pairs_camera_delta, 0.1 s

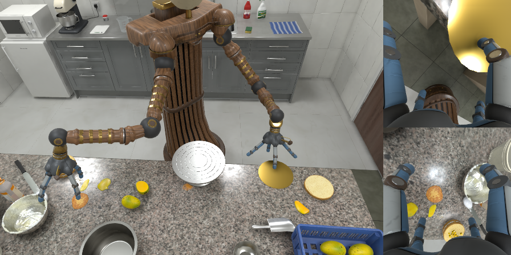R -636 290 1239, -18 88 45, -86 -36 35, 195, tips 0 -110 179, 109 0 179, 0 109 179, -109 0 179. L 504 191 1593, 0 93 38, -10 37 -92, 193, tips 0 105 180, 144 0 159, 0 -108 179, -144 0 159. Camera 2132, -5 -71 -71

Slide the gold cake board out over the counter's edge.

R: position x=+0 y=+0 z=+0 | L: position x=-1 y=-2 z=-5 rotation rx=-2.2 ry=+0.0 rz=+0.1 grip=-33 thumb thumb_x=+0 thumb_y=-16 thumb_z=+3 index index_x=-4 index_y=+0 index_z=+3 middle middle_x=+0 middle_y=+27 middle_z=+6 ring ring_x=+4 ring_y=+0 ring_z=+3
